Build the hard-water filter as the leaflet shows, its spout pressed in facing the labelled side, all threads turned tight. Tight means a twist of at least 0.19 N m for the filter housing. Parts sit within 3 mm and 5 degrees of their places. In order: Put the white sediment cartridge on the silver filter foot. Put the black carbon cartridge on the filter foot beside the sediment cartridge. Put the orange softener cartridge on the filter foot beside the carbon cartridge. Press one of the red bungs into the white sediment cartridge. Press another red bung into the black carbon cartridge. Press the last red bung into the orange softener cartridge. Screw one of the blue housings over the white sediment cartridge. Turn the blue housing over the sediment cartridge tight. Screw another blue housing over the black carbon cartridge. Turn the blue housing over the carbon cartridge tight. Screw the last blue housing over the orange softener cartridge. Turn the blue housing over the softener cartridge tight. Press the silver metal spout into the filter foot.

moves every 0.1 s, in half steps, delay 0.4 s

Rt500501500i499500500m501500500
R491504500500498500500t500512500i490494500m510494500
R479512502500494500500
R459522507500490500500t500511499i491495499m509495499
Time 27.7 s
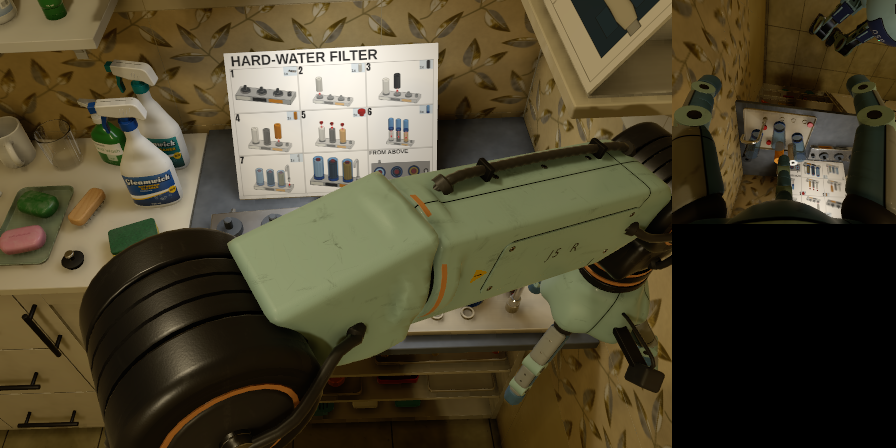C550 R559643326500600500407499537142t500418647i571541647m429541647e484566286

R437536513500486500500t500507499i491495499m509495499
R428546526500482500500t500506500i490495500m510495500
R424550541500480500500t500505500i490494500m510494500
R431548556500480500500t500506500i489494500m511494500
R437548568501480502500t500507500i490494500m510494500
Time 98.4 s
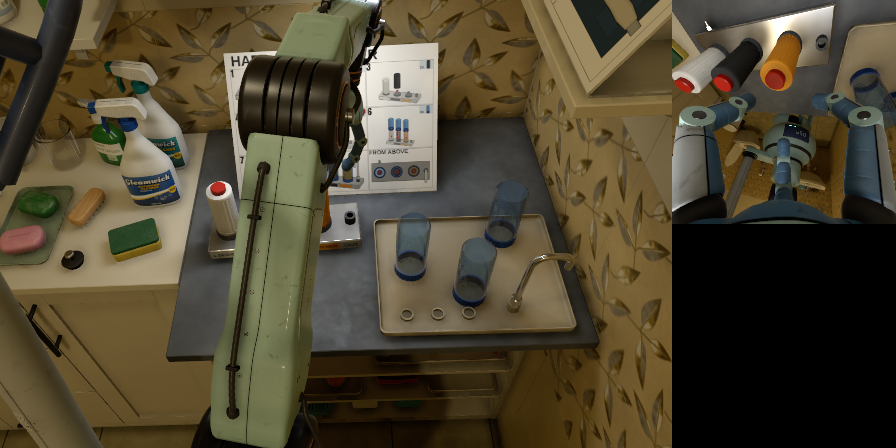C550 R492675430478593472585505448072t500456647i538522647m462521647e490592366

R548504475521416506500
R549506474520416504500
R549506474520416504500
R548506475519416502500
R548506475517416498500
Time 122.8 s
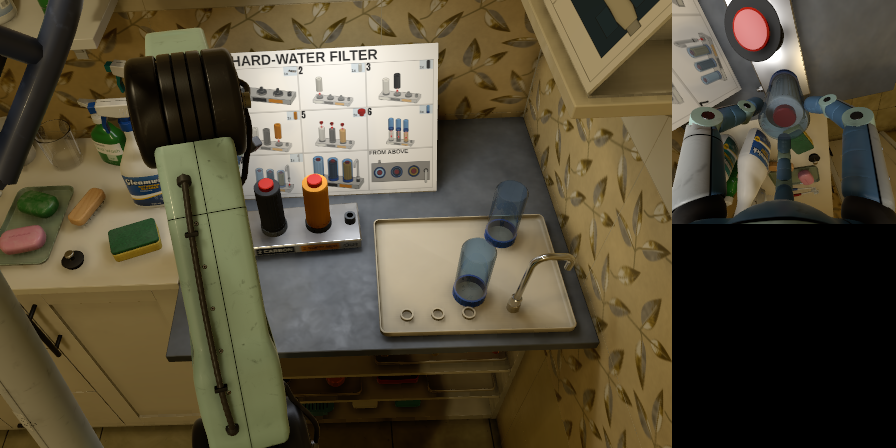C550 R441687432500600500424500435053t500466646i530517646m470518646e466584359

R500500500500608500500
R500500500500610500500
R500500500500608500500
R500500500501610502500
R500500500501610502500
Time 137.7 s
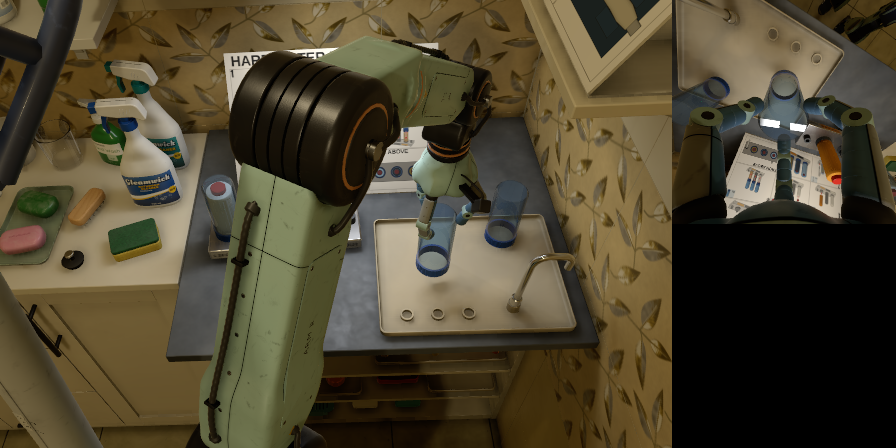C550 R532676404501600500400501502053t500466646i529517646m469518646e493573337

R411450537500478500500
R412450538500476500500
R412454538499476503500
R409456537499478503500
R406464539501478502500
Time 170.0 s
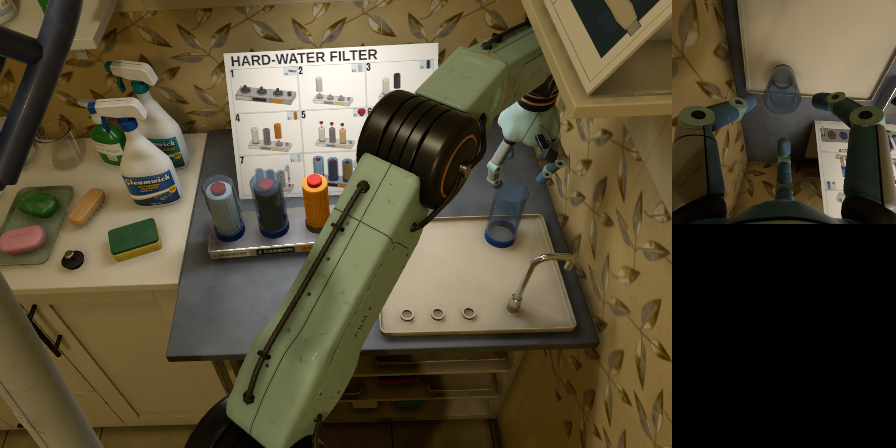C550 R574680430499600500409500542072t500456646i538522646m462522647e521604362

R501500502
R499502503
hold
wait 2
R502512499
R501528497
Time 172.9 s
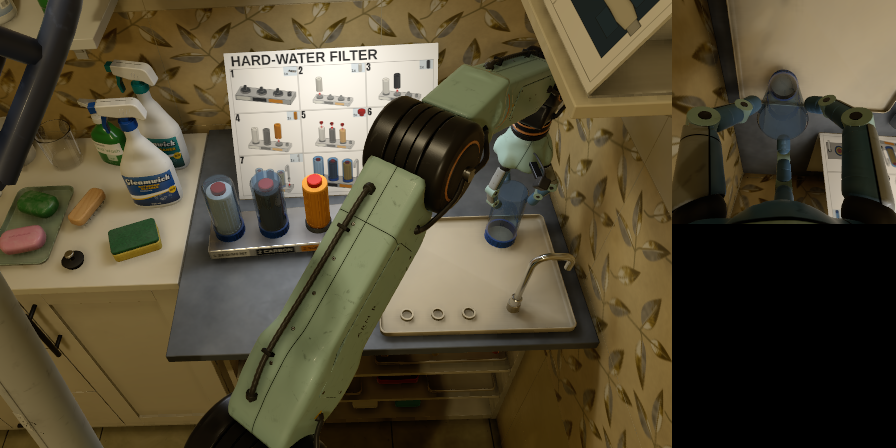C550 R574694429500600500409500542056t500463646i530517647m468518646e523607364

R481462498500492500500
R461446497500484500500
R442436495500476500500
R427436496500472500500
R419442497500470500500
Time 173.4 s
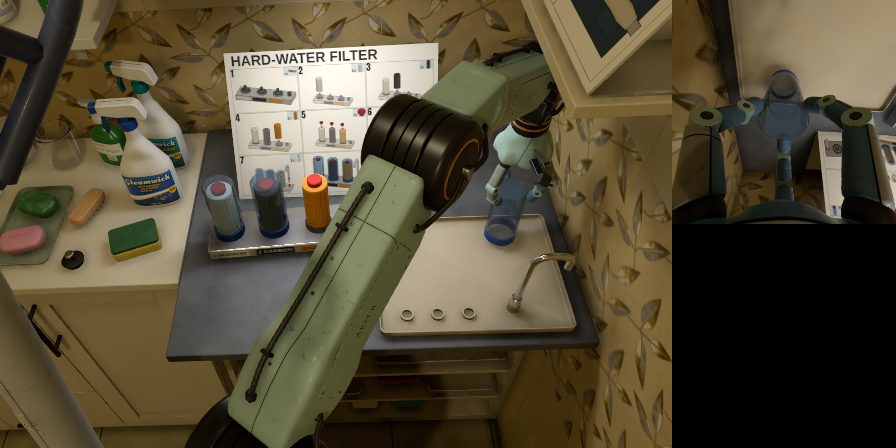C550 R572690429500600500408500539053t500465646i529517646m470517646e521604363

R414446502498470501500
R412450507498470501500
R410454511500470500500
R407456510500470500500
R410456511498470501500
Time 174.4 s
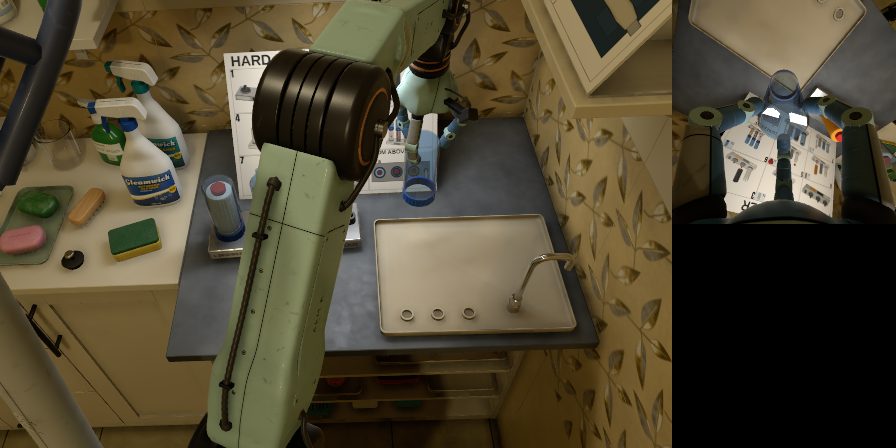C550 R527661431501600500401501485053t500465646i529517646m470517646e496582352

R404468509499470503500
R407482510499470503500
R413498509501472502500
R431512505500478500500
R455520504500486500500
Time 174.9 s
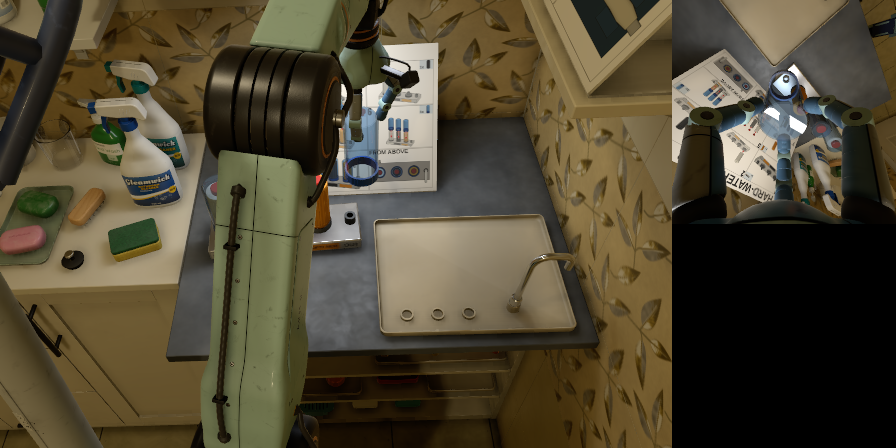C550 R504651433501600500408501460053t500465646i529517646m470518646e488578349

R478516504501492502500i473486488
R494506501
R499502498
hold
hold
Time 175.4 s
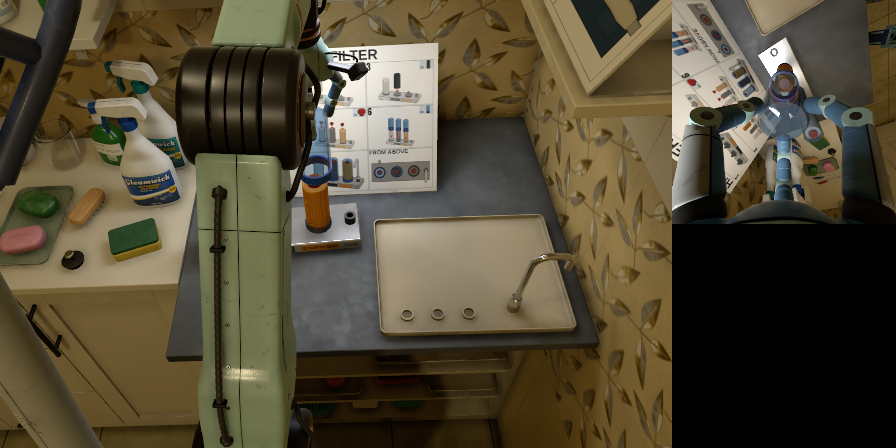C550 R485653435500600500418500442053t500465646i529517646m470518646e482578349

R502510499
R502522499
R500528500
R500534500m528486488
R500544500
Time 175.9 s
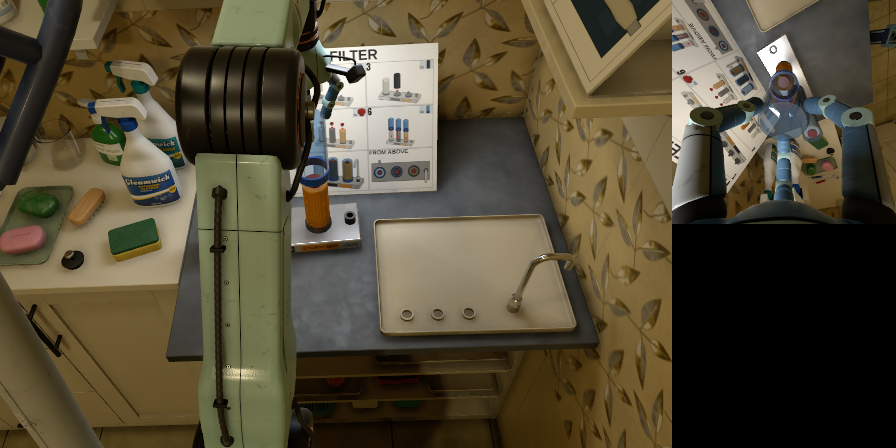C550 R485654435500600500419500442053t500466646i529517646m470518646e482578349

R502554499
R500562500
R500564500i472487487m528485487
R500562500
R500560500
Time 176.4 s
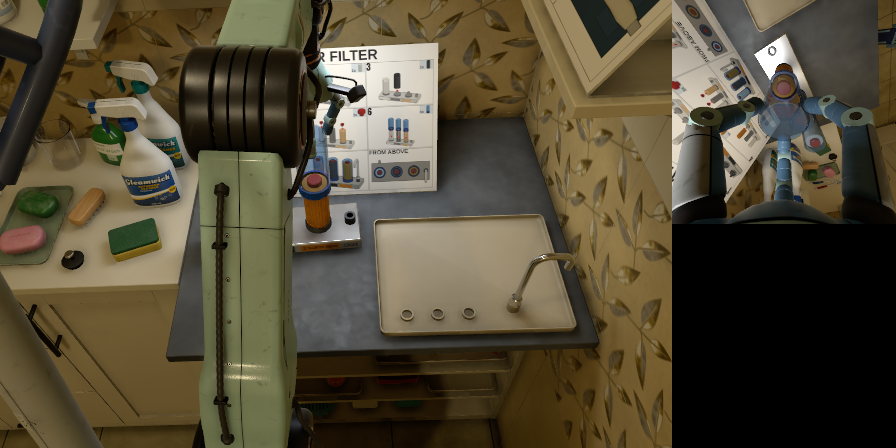C550 R485664435500600500419500442053t500466646i529517646m470518646e482578351

R500548500
R500532500
R500520500
R500516500
hold
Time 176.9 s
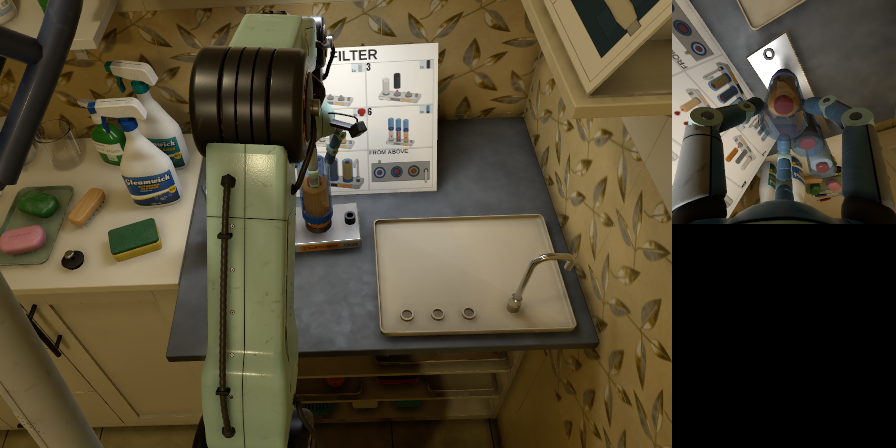C550 R485682435500600500418500442053t500466646i529517646m470518646e482582356

hold
R502502499500548500500
R500502500500596500500
R500502500500610500500
R500502500500610500500i473486488m529486487
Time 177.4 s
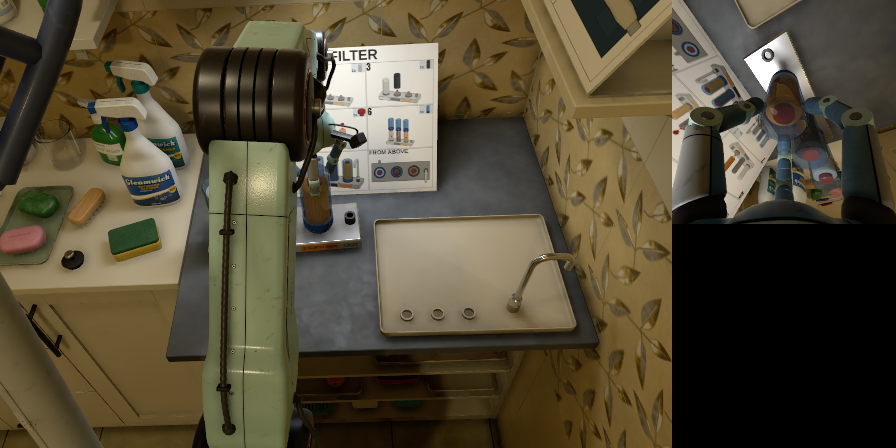C550 R485685435500600500418500442053t500466646i529518646m470518646e482583358

R502502499500610500500
R502502499500612500500
R500502500501614502500
R500502500501610502500
R502502499500612500500
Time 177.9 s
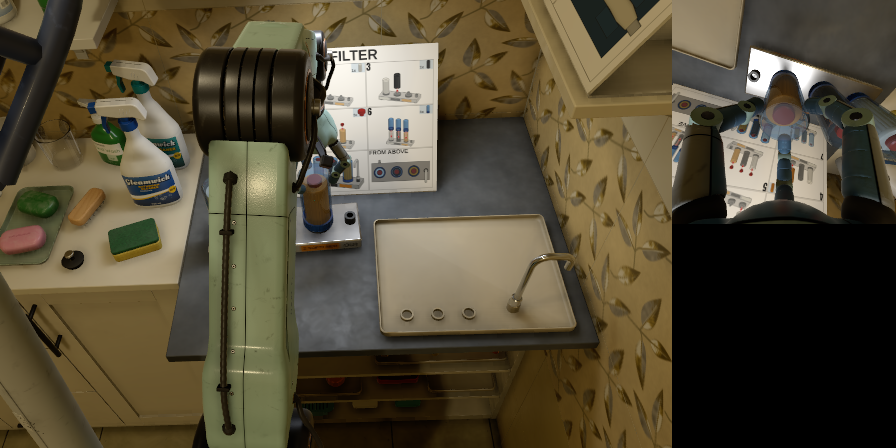C550 R485685435500600500404500526053t500466646i529518646m470518646e482583358

R500502500500614500500i472487488m528484487
R500502500500614500500
R503502501500612500500
R503502501500612500500
R502502499502612499500
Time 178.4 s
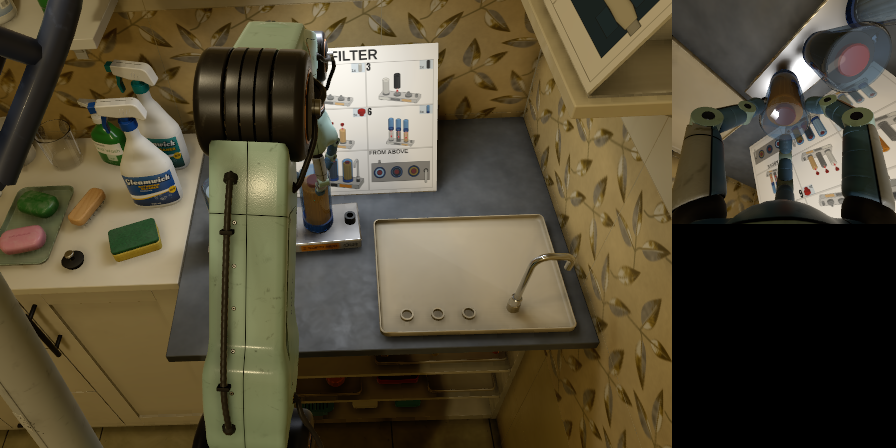C550 R485686435500600500477500597053t500467646i530518646m471519646e482583358

R502502499502612499500
R503502501500612500500i471488488
R503502501500612500500
R504502498500612500500
R504502498502614499500t501519493i470488487
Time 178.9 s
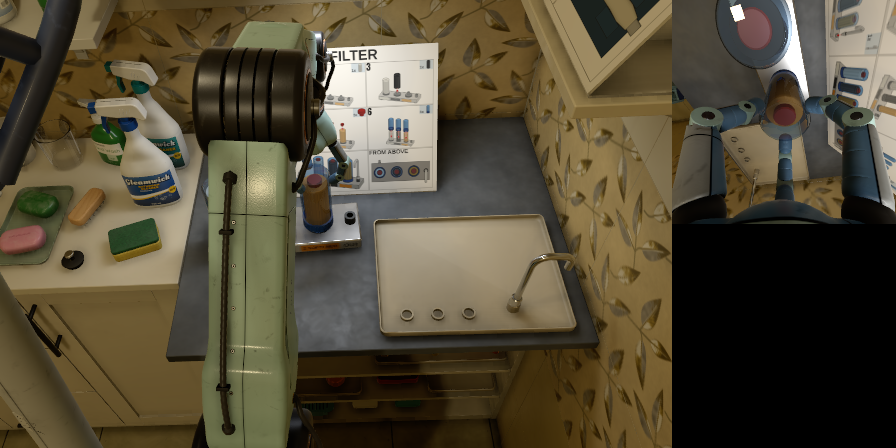C550 R485686435500600500581500559053t500467646i530518646m471519646e482583358

R504502498502612499500
R504502498500612500500
R502502499500612500500
R502502499500612500500
R501502497500602500500
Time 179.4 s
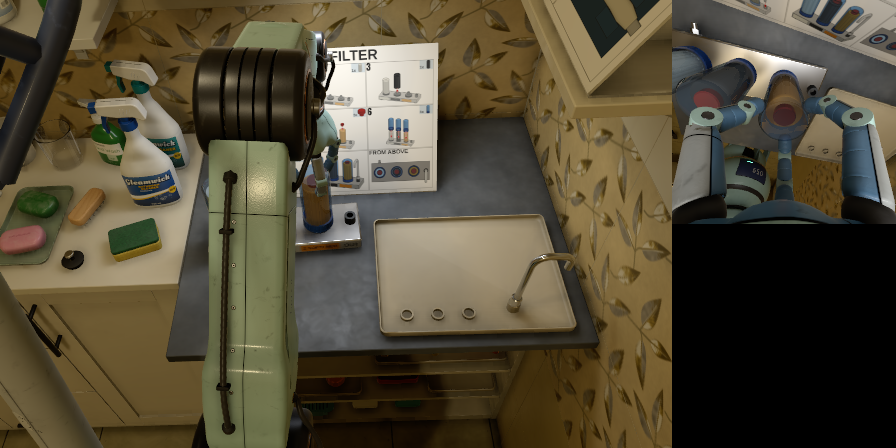C550 R485686435500600500594500467053t500466646i530518646m470518646e482584358

R501502497500564500500
hold
R501502497500504500500
hold
hold
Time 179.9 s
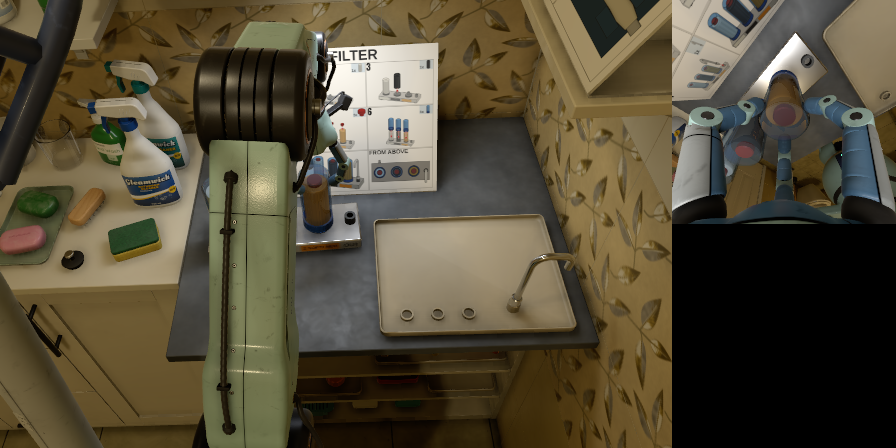C550 R485686435500600500524500403053t500466646i529518646m470518646e482584358

R500500500500500500500
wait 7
Rt501518494i472487488m527486489
Rt500509498i486494496m514493496
R501502497499498498500t500499500i500500501m500500501
Rt500498500i502501500m498501500
R499500498500490500500t500496500i504502500m497502500
R500494500500454500500t500497500i503503500m497503500
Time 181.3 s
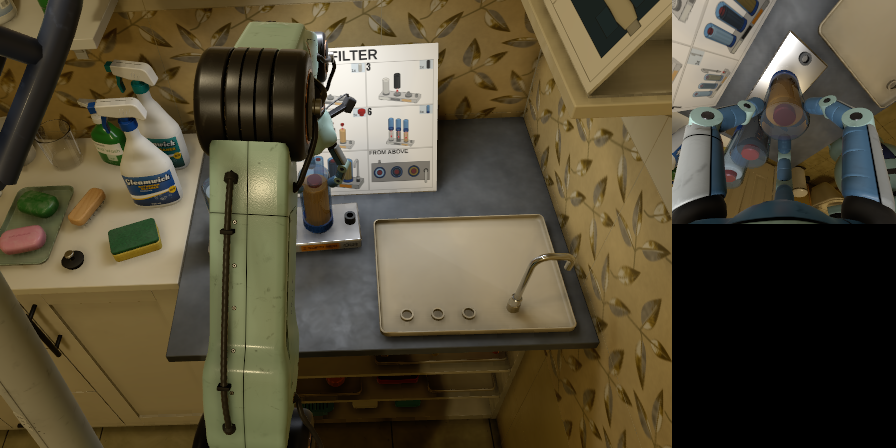C550 R485686435500600500519500402054t500466646i529518646m470518646e482584358

R498486501500414500500m498502500
R498488501500396500500
R498494501500390500500t500499500i502501500m499500500
R500500500498390501500t500498500i502500500m499500500
R500500500498392501500i502500500
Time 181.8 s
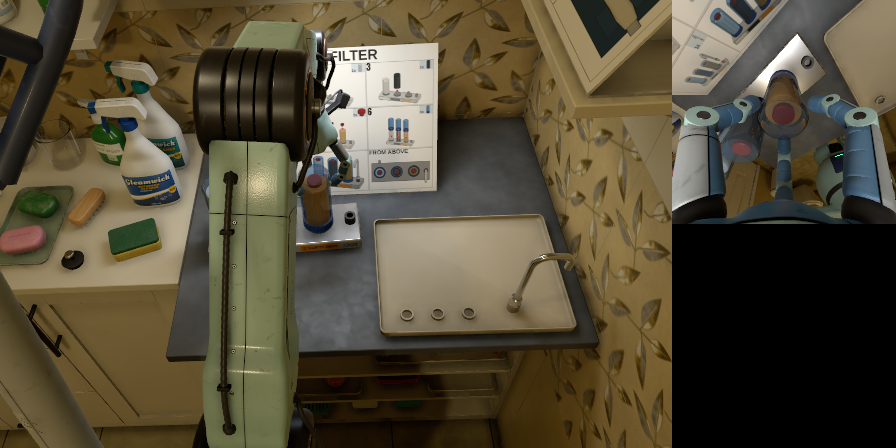C550 R485685435500600500543500409062t500461646i533520647m466520647e482583358

R500500500500390500500
R500500500500390500500m499500500
R500500500500390500500
R500500500500392500500
R500500500500392500500
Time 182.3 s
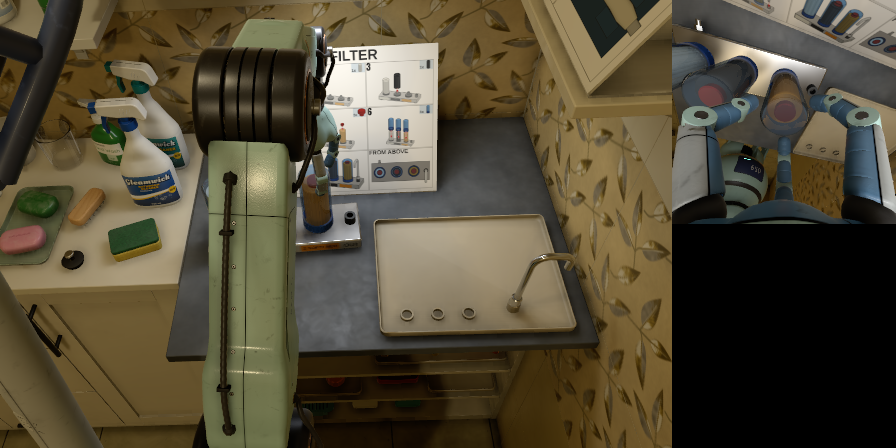C550 R485684435500600500600500501066t500459646i535521647m465520647e482583357

R500500500500392500500
R500500500499390498500
R500500500499392498500
R500500500500390500500
R500500500500390500500
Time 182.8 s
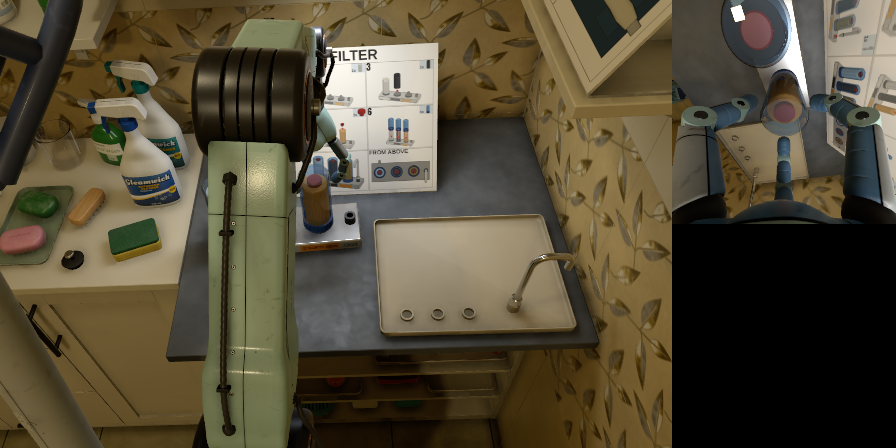C550 R485684435500600500558500581066t500459646i535521647m464520647e482583357

R500500500500392500500
R500500500498392501500
R500500500499392498500
R500500500499392498500
R500500500500392500500
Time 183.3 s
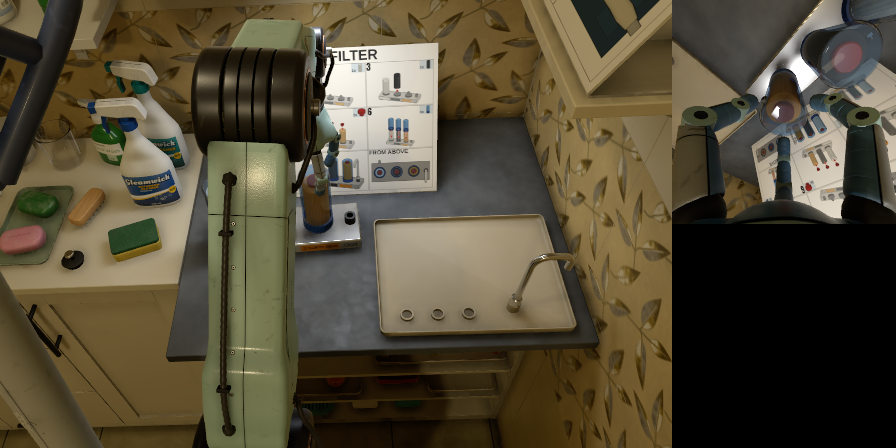C550 R485684435500600501450499586066t500459646i535521647m464520647e482583357

R500500500500392500500
R500500500500390500500
R500500500499390498500
R500500500499392498500
R500502500500392500500
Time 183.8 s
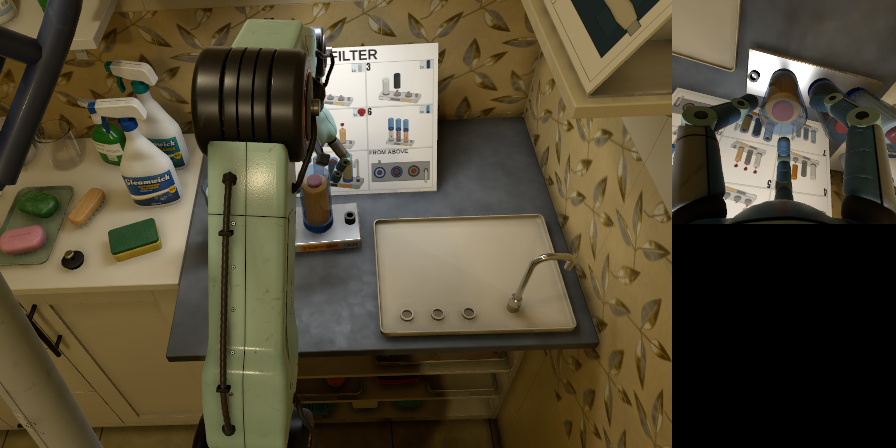C550 R485684435500600500401500511066t500459646i535521647m464520647e482583357

R500508500500392500500
R500514500500400500500
R500510500500436500500
hold
R500500500500498500500
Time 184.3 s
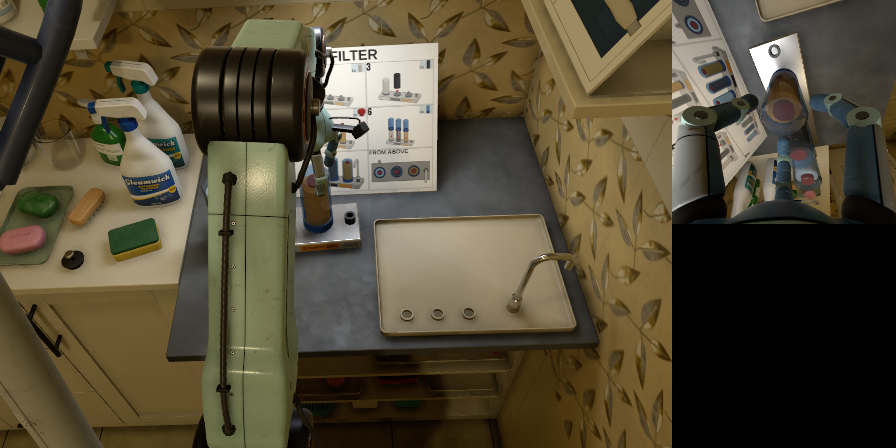C550 R485684435500600500449500414066t500459646i535521647m464520647e482583357

hold
Rt500504500i496497500m504498500
hold
Rt500504500i496497500m504498500
Rt500504500i495497500m504498500
Rt500504500i499500500m504498500
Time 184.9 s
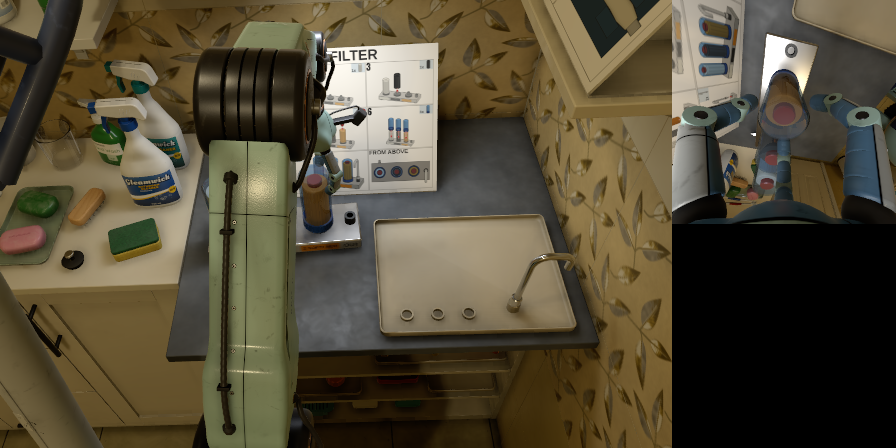C550 R485686435500600500475500403066t500459646i535521647m464520647e482584358

R500500500500502500500t500499500m504498500
R500500500500510500500t500504499i493496498m506497498
R500500500500546500500t500513496i482489493m516491494
R500500500500584500500t500521493i472484488m524485489
R500500500500602500500t500522492i471484487m526484488
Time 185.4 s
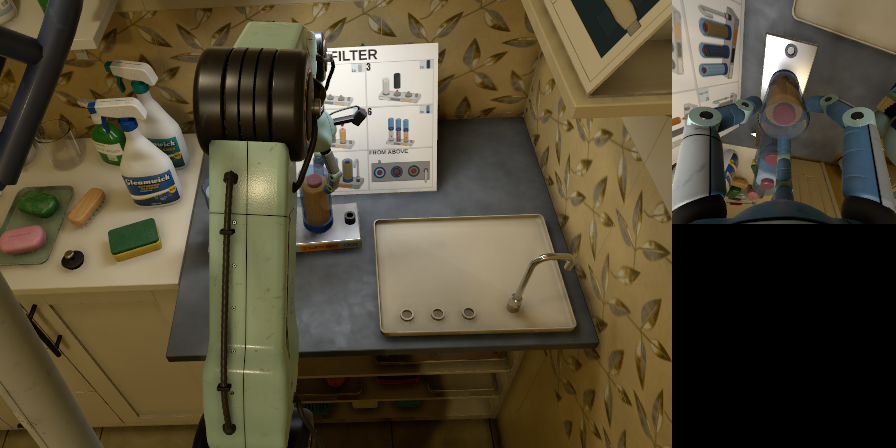C550 R485686435500600500474500403057t500463647i532519647m469518647e482584358

R500500500500610500500
R500500500500610500500
R500500500500608500500
R500500500500608500500
R502500499500612500500
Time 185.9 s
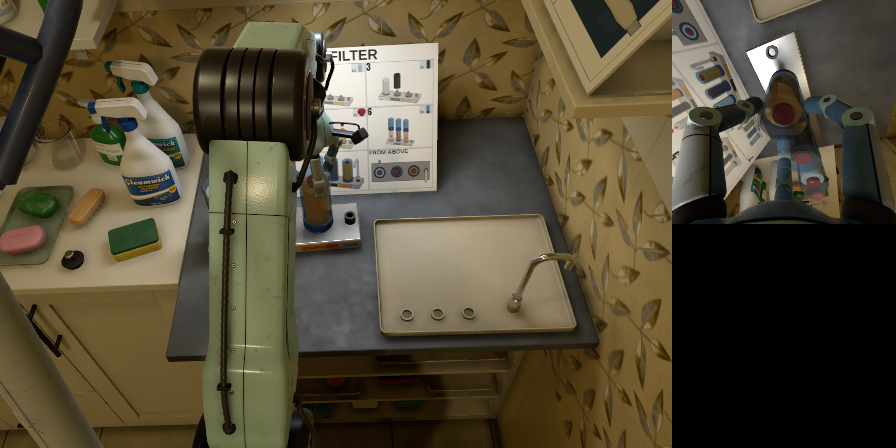C550 R485686435500600500415500447053t500465646i530517646m471517646e482584358

R501500497500610500500
R499500498502608499500
R499500498502608499500
R499500498501610502500
R499500498501610502500i474483488
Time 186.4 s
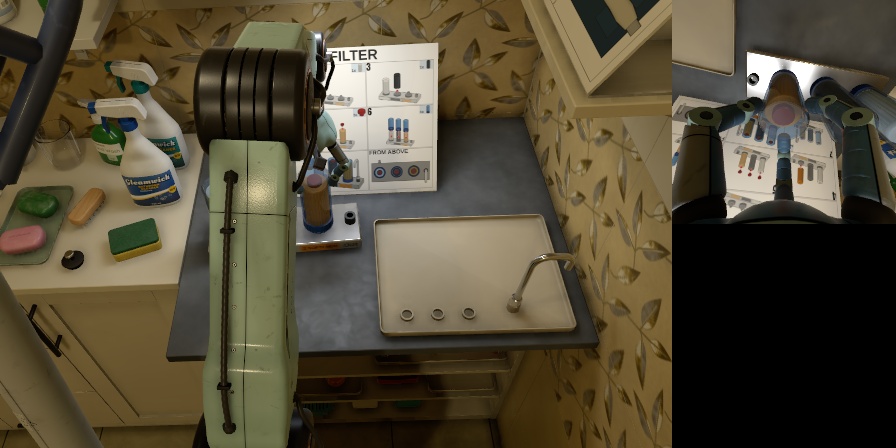C550 R485686435500600500412500547053t500465646i530518646m471517646e482584358

R499500498500610500500
R499500498500610500500
R499500498500608500500
R499500498500608500500
R497500499500608500500
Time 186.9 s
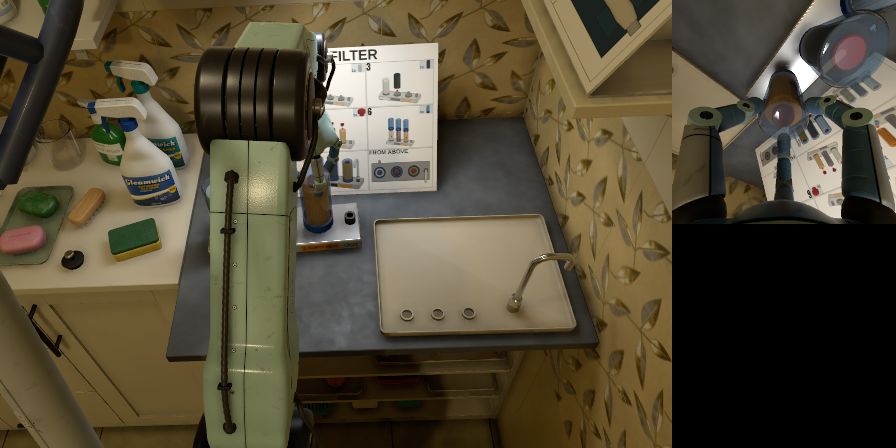C550 R485686435500600500485500599053t500465646i530518646m471517646e482584358

R497500499502610499500
R497500499502608499500
R497500499501608502500
R497500499501610502500
R498500501500610500500
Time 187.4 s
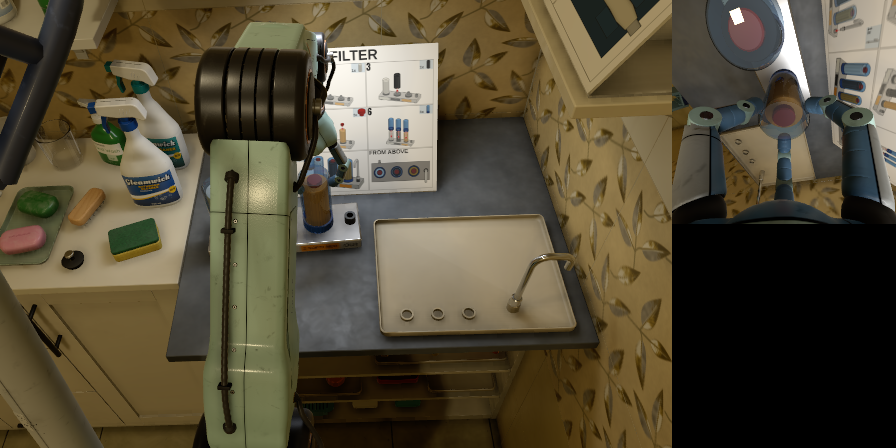C550 R485686435500600500584500554053t500465646i530518646m471517646e482584358

R498500501500610500500
R498500501500608500500
R498500501500608500500
R498500501500610500500
R498500501502602499500
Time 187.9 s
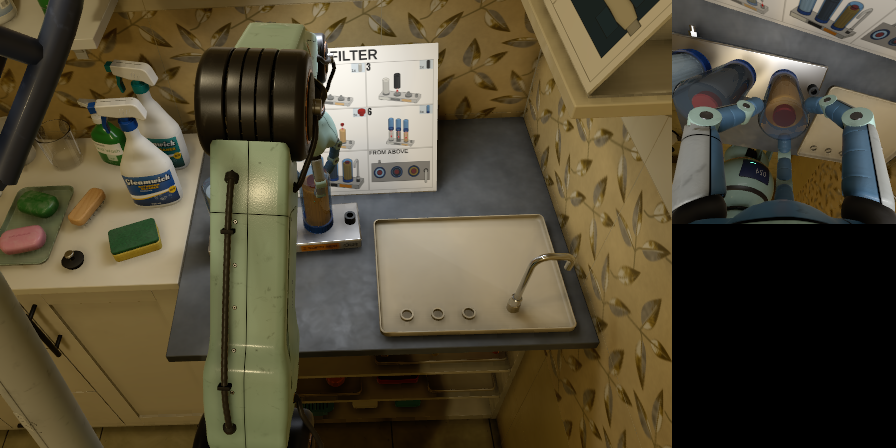C550 R485686435500600500589500455053t500465646i530518646m471517646e482584358

R500500500502564499500
Rt500521493i473482487m525483488
hold
hold
Rt500511497i486491495m513491495
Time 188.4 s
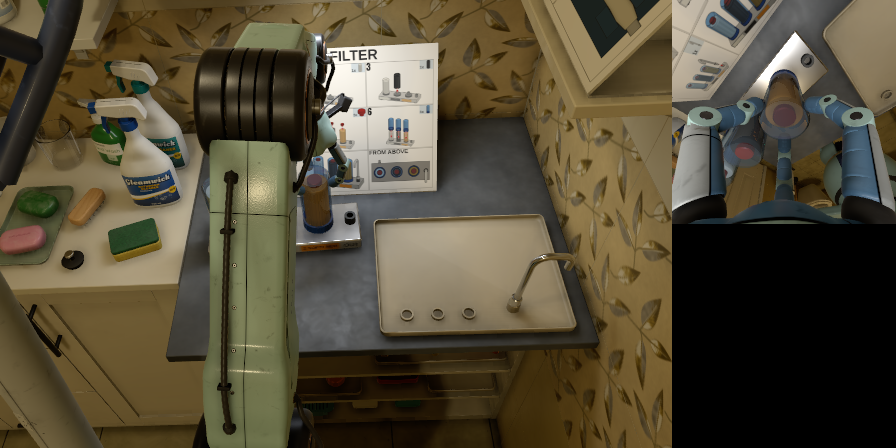C550 R485687435500600500523500403053t500465646i530518646m471517646e482584358

Rt500501500i500500501m501500500
Rt500498500i502501500m498501500
R500498500500492500500t500496500i503502500m497502500
R500488500500454500500t500496500i503502500m497502500
R500480500500414500500i502501500
R500486500498396501500t500499500i502501500m497502500
R500496500497390499500
R501500502500390500500t500499500
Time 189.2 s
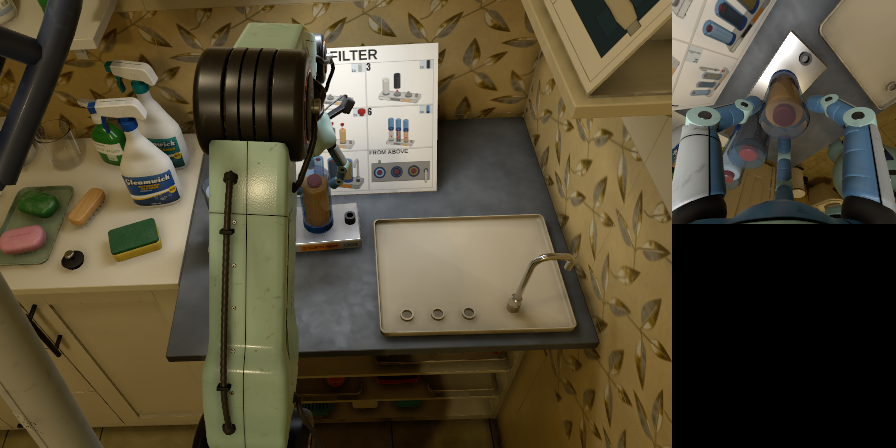C550 R485686435500600500522500403059t500462646i533519647m469518646e482584358

R500500500500390500500m498500500
R500500500500390500500
R500500500500392500500
R500500500500394500500
R500500500500390500500
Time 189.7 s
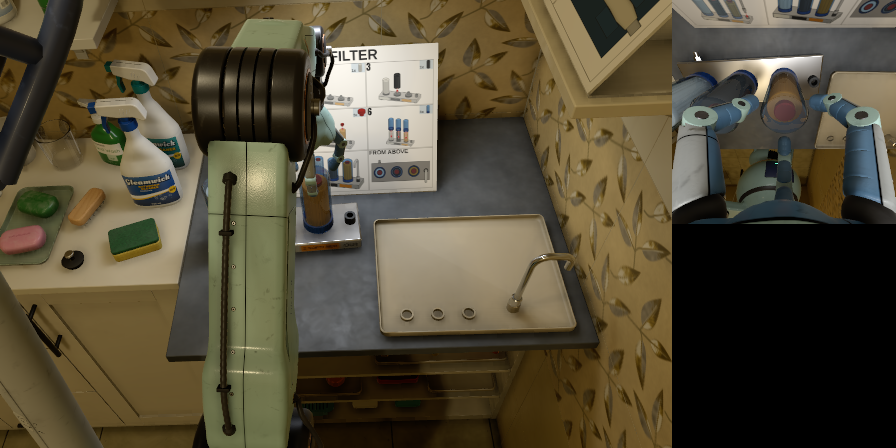C550 R485684435500600500592500461065t500460646i535520647m465521646e482583357

R500500500500390500500
R500500500499392498500
R500500500499392498500
R500500500498392501500
R500500500498390501500
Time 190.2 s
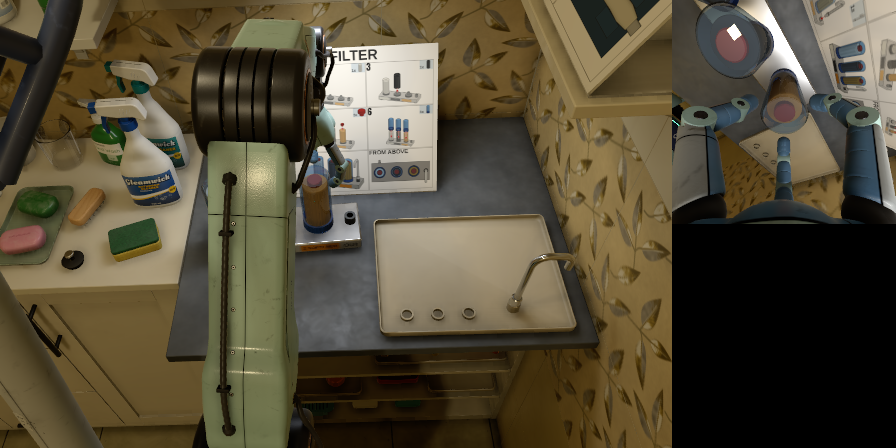C550 R485684435500600500574500568066t500459646i535520647m464520646e482583357

R500500500500392500500
R500500500500392500500
R500500500499390498500
R500500500499392498500
R500500500500392500500
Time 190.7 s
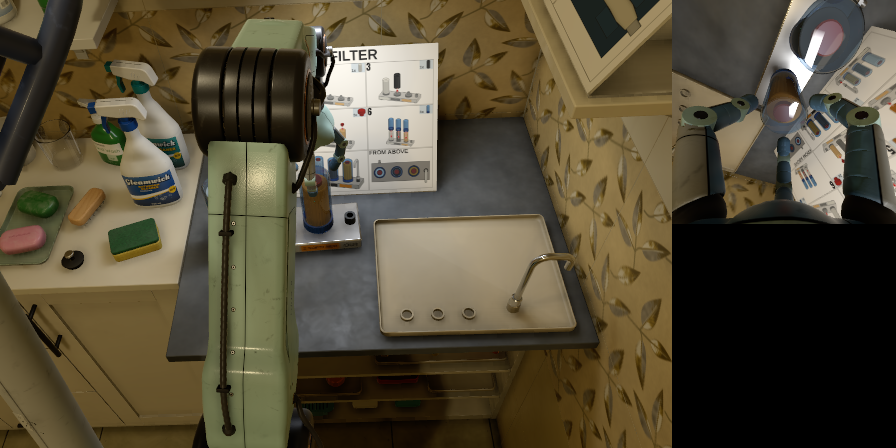C550 R485684435500600500489500599066t500459646i535520647m464520646e482583357

R500500500500392500500
R500500500500392500500
R500500500500392500500
R500500500499390498500
R500500500499392498500
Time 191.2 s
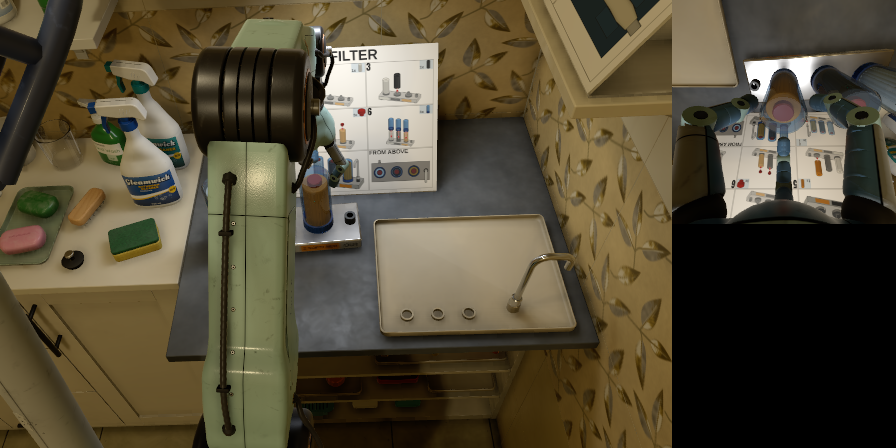C550 R485684435500600500405500531066t500459646i535520647m464520646e482583357

R500502500500392500500
R500510500500392500500
R500520500500400500500
R500516500500438500500
R500506500500478500500
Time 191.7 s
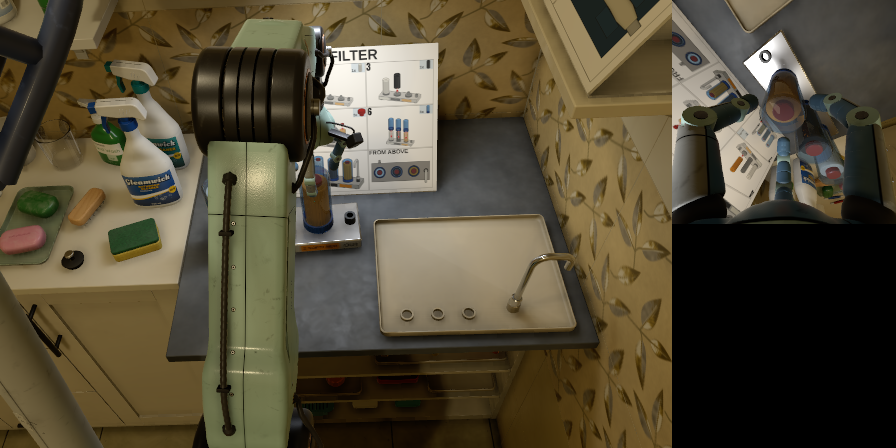C550 R485684435500600500425500434066t500459646i535520647m464520646e482583357

hold
hold
Rt500504501i495497500m504498501
hold
Rt500504500m504498500
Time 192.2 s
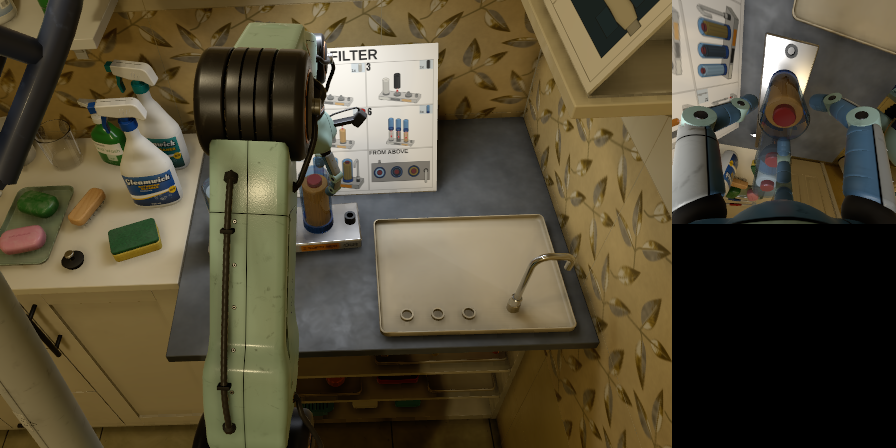C550 R485687435500600500475500403066t500459646i535520647m464520646e482584358

R500500500500502500500t500505500i495497500m505497500
Rt500501500i500500499m505497500
R500500500500508500500m505498500
R500500500500546500500t500506499i492496498m506497498
R500500500500586500500t500515496i481489494m516490494
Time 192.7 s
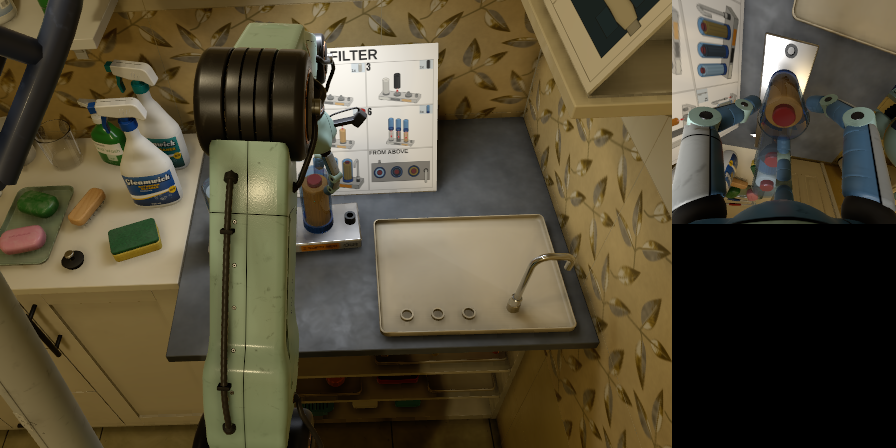C550 R485687435500600500475500403058t500463647i532518647m468518647e482584358

R500500500500604500500t500523492i472484488m525485488
R500500500500608500500t500524491i471483487m527484487
R500500500500608500500i472483487
R500500500500610500500i473483487
R500500500500610500500
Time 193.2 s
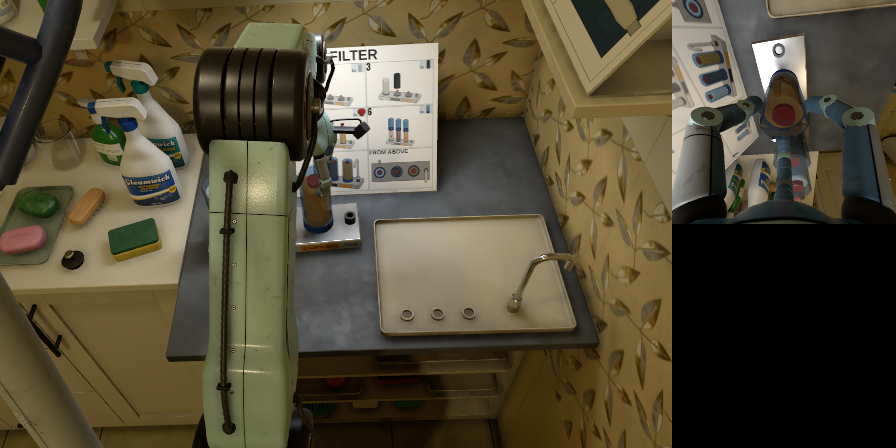C550 R485687435500600500435500424054t500464647i530518646m471517647e482584358

R499500498500608500500
R499500498502608499500
R499500498502608499500
R499500498501608502500
R499500498501610502500
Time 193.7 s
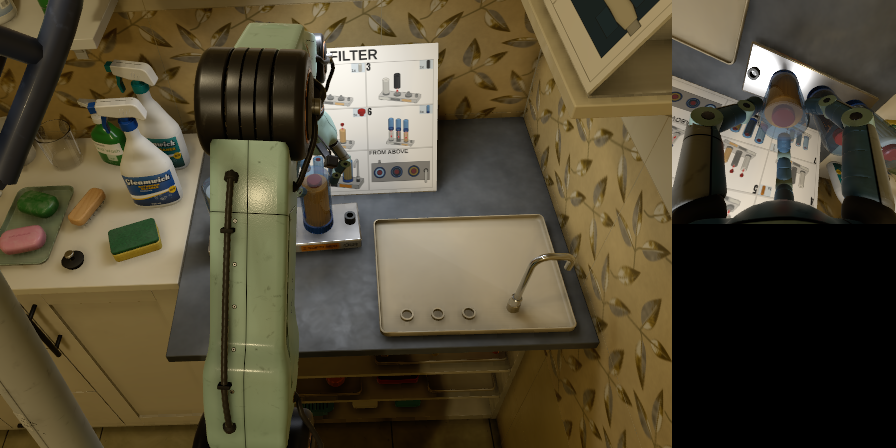C550 R485687435500600500402500517053t500465647i529518646m471517646e482584359

R499500498500610500500
R499500498500610500500
R499500498500610500500
R499500498500610500500i474481488m527484487
R497500499502610499500
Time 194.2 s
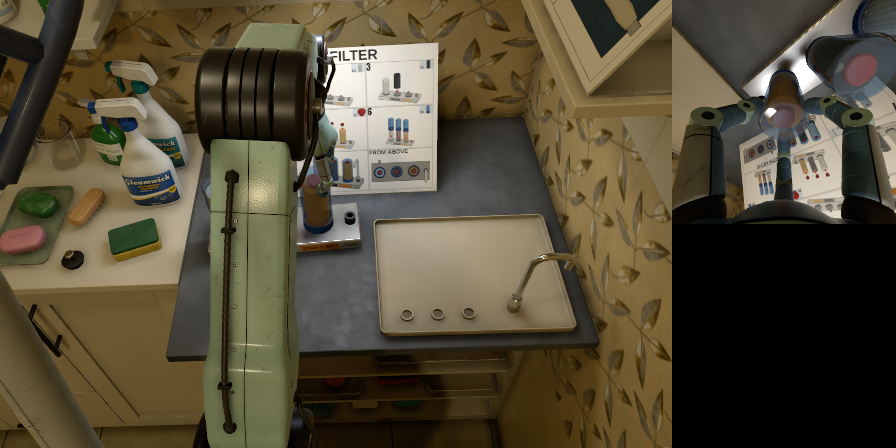C550 R485687435500600500464500593053t500465646i529518646m471517647e482584358

R497500499502610499500
R497500499500608500500
R498500501501610502500
R498500501500608500500
R498500501500608500500
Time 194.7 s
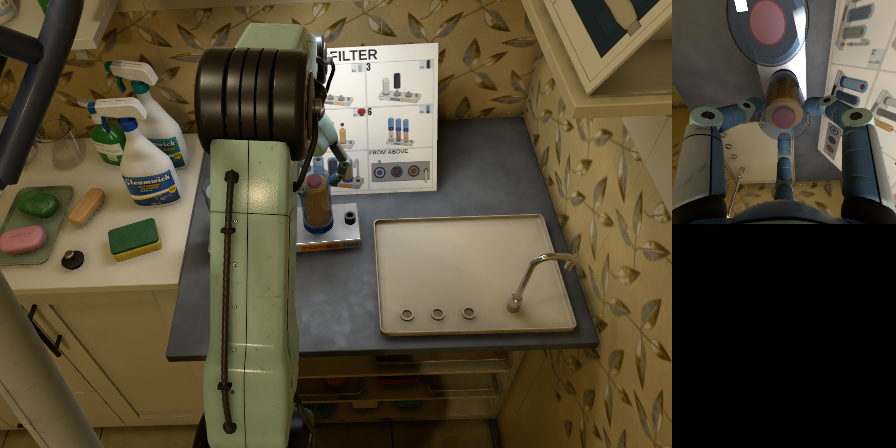C550 R485687435500600500571500571053t500465646i530518646m471517647e482584358

R498500501500610500500
R498500501500610500500
R498500501500612500500t500522492m526483487
R500500500502610499500
R500500500502610499500
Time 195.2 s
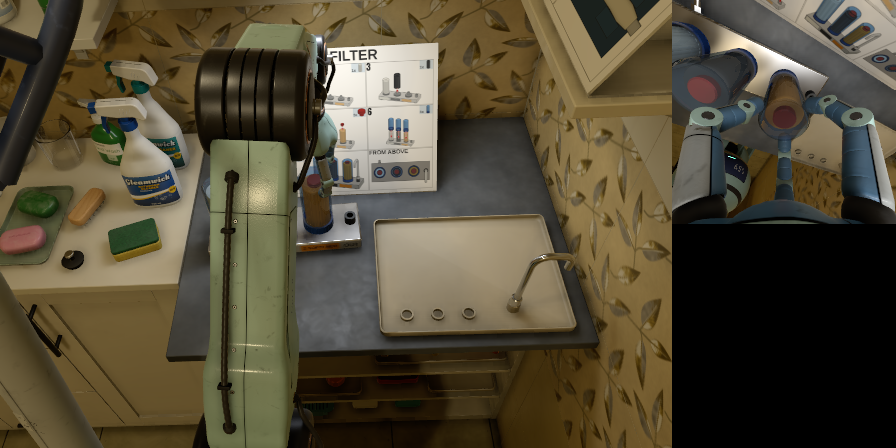C550 R485687435500600500599500486053t500465646i530518646m471518646e482584359

R500500500500602500500
R500500500500564500500
hold
hold
hold
